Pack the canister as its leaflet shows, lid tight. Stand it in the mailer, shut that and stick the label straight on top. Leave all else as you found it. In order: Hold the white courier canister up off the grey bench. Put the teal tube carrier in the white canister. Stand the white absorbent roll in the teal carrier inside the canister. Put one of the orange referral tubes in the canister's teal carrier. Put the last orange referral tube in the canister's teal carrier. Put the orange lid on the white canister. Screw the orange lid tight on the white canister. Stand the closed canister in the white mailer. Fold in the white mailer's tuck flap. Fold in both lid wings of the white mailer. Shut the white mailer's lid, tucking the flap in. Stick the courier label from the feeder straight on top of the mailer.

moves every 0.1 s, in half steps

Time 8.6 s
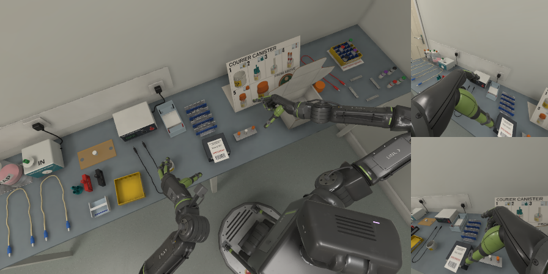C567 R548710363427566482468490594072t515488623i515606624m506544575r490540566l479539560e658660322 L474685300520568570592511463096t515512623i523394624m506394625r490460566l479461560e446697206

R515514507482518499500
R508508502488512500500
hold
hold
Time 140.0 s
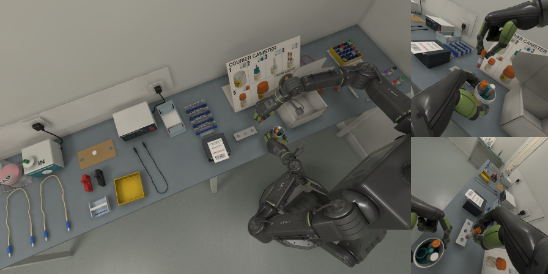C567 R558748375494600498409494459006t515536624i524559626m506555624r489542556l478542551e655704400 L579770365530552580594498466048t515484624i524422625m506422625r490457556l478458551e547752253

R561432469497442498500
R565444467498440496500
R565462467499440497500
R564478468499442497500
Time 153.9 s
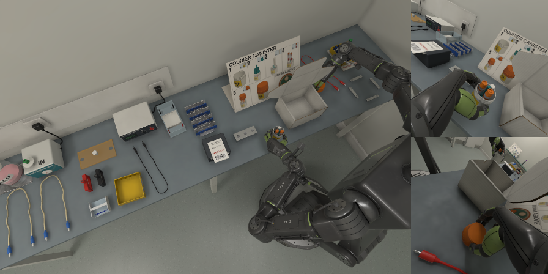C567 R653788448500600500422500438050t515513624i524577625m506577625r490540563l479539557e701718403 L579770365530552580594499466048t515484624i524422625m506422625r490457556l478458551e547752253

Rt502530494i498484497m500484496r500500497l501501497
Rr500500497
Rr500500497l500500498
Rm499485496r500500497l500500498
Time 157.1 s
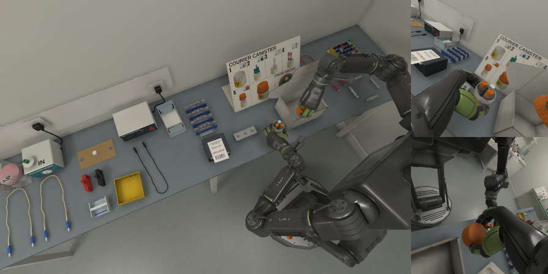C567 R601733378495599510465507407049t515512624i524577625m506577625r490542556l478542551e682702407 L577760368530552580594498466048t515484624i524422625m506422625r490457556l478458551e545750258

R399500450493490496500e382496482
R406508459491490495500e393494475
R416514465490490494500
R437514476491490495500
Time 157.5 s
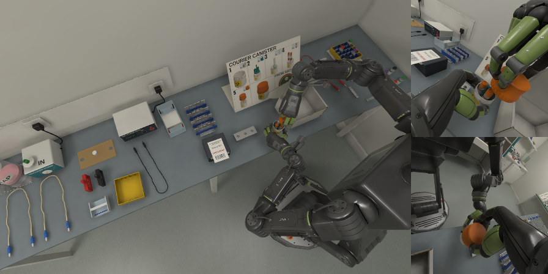C567 R580735369500600502472502404049t515512624i524577625m506577625r490542556l478542551e658701402 L577760368530552580594498466048t515484624i524422625m506422625r490457556l478458551e545750258

R460512485494494499500
R484504492497498501500
hold
R504498500
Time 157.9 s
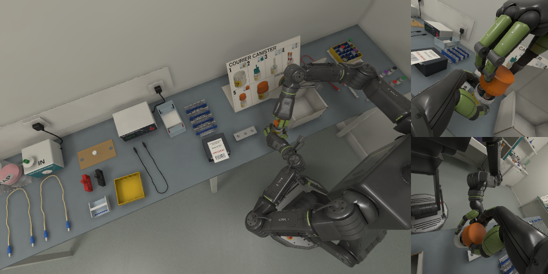C567 R577737368500600500474500403049t515512624i524577625m506577625r490542556l478542551e651702399 L577760368530552580594498466048t515484624i524422625m506422625r490457556l478458551e545750258

hold
hold
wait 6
R504498500
hold
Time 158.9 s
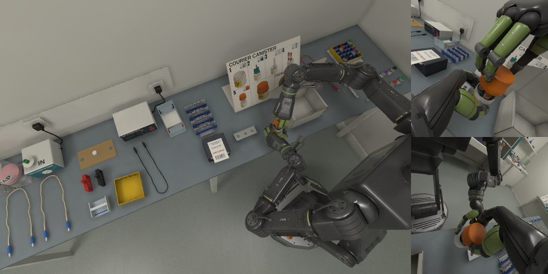C567 R577737368500600500474500403049t515512624i524577625m506577625r490542556l478542551e652702399 L577760368530552580594498466048t515484624i524422625m506422625r490457556l478458551e545750258

hold
hold
R502500501498500499500
R501502503495500497500
R501512503495500497500
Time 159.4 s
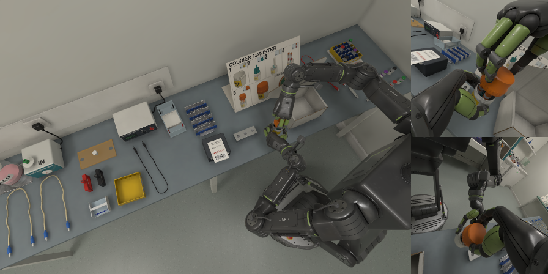C567 R577737368501600498474499403049t515512624i524577625m506577625r490542556l478542551e651703399 L577760368530552580594498466048t515484624i524422625m506422625r490457556l478458551e545750258

R502522501497500498500
R503526499
R503524499
R503514499
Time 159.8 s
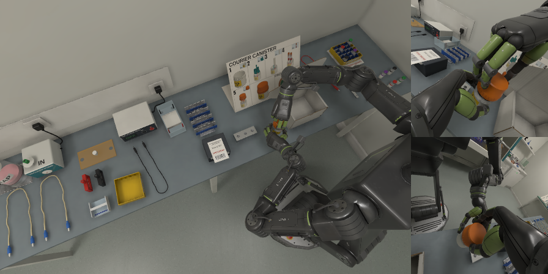C567 R577743368502600497474498404049t515512624i524577625m506577625r490542556l478542551e651706398 L577760368530552580594498466048t515484624i524422625m506422625r490457556l478458551e545750258

hold
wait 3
R501498498
R501500498
R502502497
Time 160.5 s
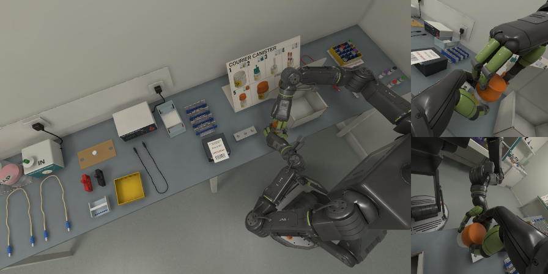C567 R576744368502600497474498404049t515512624i524577625m506577625r490542556l478542551e651706398 L577760368530552580594498466048t515484624i524422625m506422625r490457556l478458551e545750258

R504502498
R503502499
R503504499
R503504499
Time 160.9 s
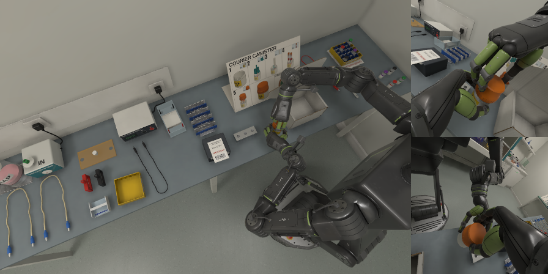C567 R577745368502600497474498404049t515512624i524577625m506577625r490542556l478542551e651707398 L577760368530552580594498466048t515484624i524422625m506422625r490457556l478458551e545750258

R503504499
hold
R503500499
hold
hold
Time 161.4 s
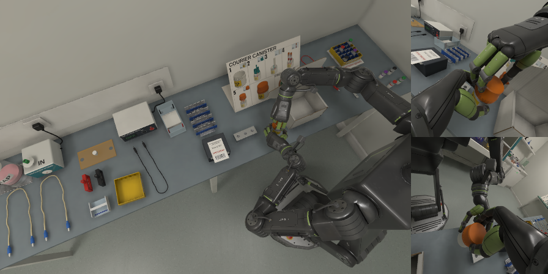C567 R577746368502600497474497404049t515512624i524577625m506577625r490542556l478542551e652708398 L577760368530552580594498466048t515484624i524422625m506422625r490457556l478458551e545750258

R503500499502530501500t503528494m501486496r500501499
R503500502502562501500t503526495i498486497m501487496e557500525
R505500503502580501500t503525496i498487498
R505500503503590502500t503524496m500488497
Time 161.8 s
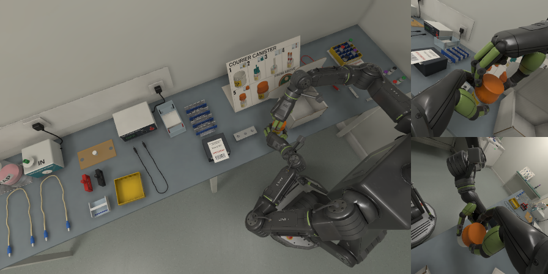C567 R576746369501600497433498426050t515512624i524577625m507577625r490543556l478542551e661707402 L577760368530552580594498466048t515484624i524422625m506422625r490457556l478458551e545750258

R505500503503594502500t502523496i498488498
R505500503502590501500
R504500500502586501500
R504502500503586502500e508498502
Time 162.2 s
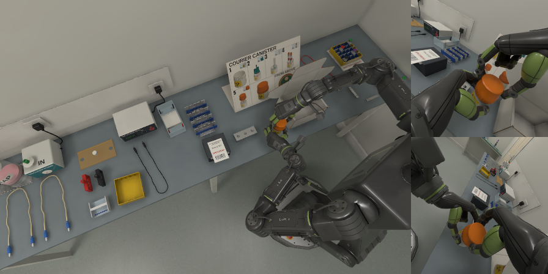C567 R577746369499600498401498483050t516512624i523577625m507577625r490543556l478542551e670704405 L577760368530552580594498466048t514485624i524422625m506422625r490457556l478458551e545750258

R506500501503586502500
R506500501503592499500t502522497i499488498m499489497 L499496497
R504500500504602500500
R505498499504610500500e418500473
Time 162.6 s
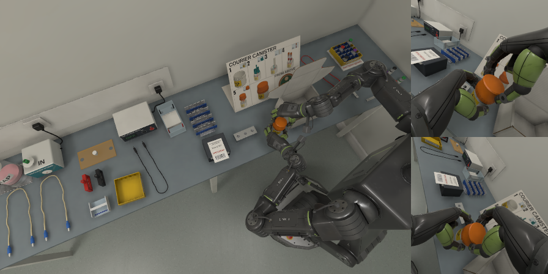C567 R578746370498600500415498553050t516512624i524577625m506577625r490543556l478542551e664705403 L577760368530552580594499466048t513485624i524422625m506422625r490457556l478458551e545750258

R504496498503612502500t501522497
R504496498504602500500e408480458 Lt507459486i498520496
R505496499504586500500e426450464
R506496501506560501500e448456471
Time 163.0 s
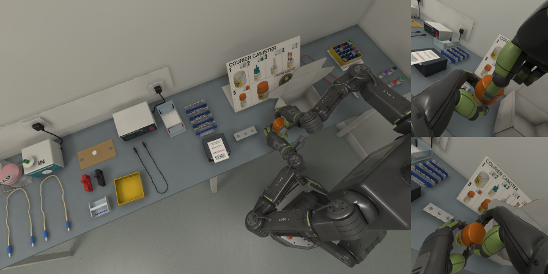C567 R578746369498600502469498595050t516512624i524577625m506577625r490543556l478542551e645700395 L577760368530552580594499466048t513485624i524422625m507422625r490457556l478458551e545750258

R506498501504528500500 Le495496501
Re493492496
hold
hold
